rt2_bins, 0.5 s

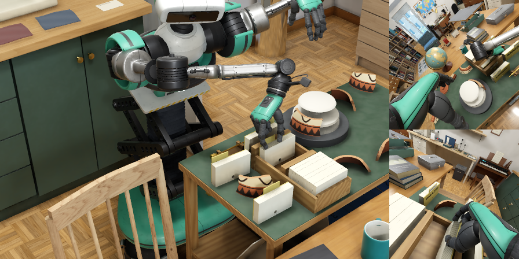R 620 -1 106, 30 3 -95, 9 -100 0, 24, tips 16 20 124, 15 74 125, 6 44 64, -10 43 57, -22 42 52. L 427 252 323, 0 0 -100, -100 8 0, 96, tips 15 12 123, 21 -106 124, 4 -106 125, -13 -107 122, -28 -104 102. Base. Camera 1819 -1004 1235, -70 43 -57, 53 85 -2

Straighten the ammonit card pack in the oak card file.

0 118 127 127 128 128 128 171 128 124 129 128 132 128 128 127 135 128 127 134 128 126 134 128 128 128 128 128 128 0 128 128 128 128 128 128 128 128 128 128 128 128 128 128 128 128 128 128
